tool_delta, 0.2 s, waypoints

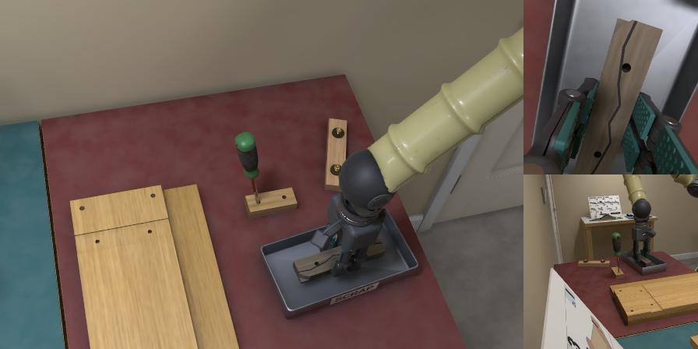R 222 1053 569, 0 100 0, -37 0 93, 35. Base. Camera 1099, 7 82 57, 100 -8 0

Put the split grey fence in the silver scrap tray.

R499499515499500500490 B500500500
